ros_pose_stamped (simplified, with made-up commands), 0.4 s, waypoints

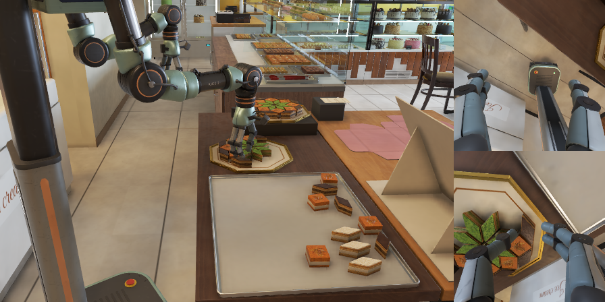R 444 -238 64, 0 0 -100, -93 -36 0, 39, tips 0 -28 145, 12 27 146, -12 29 147. L 437 219 202, 0 0 -100, 0 -100 0, 126, tips 0 75 145, 12 -74 147, -12 -74 147. Base. Camera -217 -1104 546, 52 75 -41, 83 -56 1
right_pose: {position: {x: 0.4445, y: -0.2381, z: 0.0641}, orientation: {x: -0.825, y: 0.566, z: 0.000, w: 0.001}}
right_gripper: {position: 0.0392}
right_thumb: {thumb_x: 0.0000, thumb_y: -0.0283, thumb_z: 0.1453}
right_index: {index_x: 0.0115, index_y: 0.0269, index_z: 0.1461}
right_middle: {middle_x: -0.0115, middle_y: 0.0291, middle_z: 0.1467}
left_pose: {position: {x: 0.4367, y: 0.2195, z: 0.2019}, orientation: {x: 1.000, y: 0.000, z: -0.001, w: 0.000}}
left_gripper: {position: 0.1261}
left_thumb: {thumb_x: 0.0000, thumb_y: 0.0751, thumb_z: 0.1454}
left_index: {index_x: 0.0115, index_y: -0.0741, index_z: 0.1465}
left_middle: {middle_x: -0.0115, middle_y: -0.0741, middle_z: 0.1465}
base: {forward: 0.0000, left: 0.0000, turn_left: 0.000}

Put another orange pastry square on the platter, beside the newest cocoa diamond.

right_pose: {position: {x: 0.3474, y: -0.3731, z: 0.0791}, orientation: {x: -0.864, y: 0.503, z: -0.001, w: -0.001}}
right_gripper: {position: 0.0646}
right_thumb: {thumb_x: 0.0000, thumb_y: -0.0415, thumb_z: 0.1453}
right_index: {index_x: 0.0115, index_y: 0.0398, index_z: 0.1460}
right_middle: {middle_x: -0.0115, middle_y: 0.0402, middle_z: 0.1465}
left_pose: {position: {x: 0.4363, y: 0.2187, z: 0.2022}, orientation: {x: 1.000, y: 0.000, z: -0.001, w: 0.000}}
base: {forward: 0.0000, left: 0.0001, turn_left: 0.000}
